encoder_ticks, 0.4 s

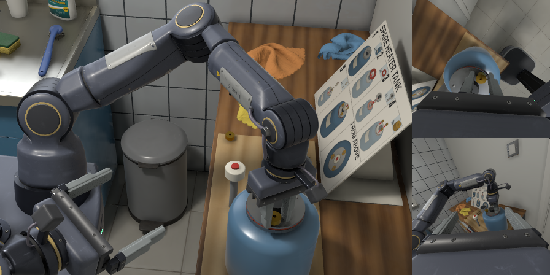R joints 5 -34 -12 143 67 56 81, 299 -138 1173, 63 77 -14, 74 -64 -21, 110. L joints 7 60 62 75 116 -91 -3, 524 32 982, 0 0 -100, -86 -50 0, 30. Torso joints 504. Base. Camera 448 -664 1773, -6 75 -66, 100 10 2
2107,1659,1909,3673,2814,2682,2965,110,2127,2732,2749,2905,3368,1015,2015,30,504,0,0,2048

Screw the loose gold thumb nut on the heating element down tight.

2107,1658,1909,3673,2813,2682,2965,110,2131,2731,2753,2909,3370,1017,1977,21,504,0,0,2048
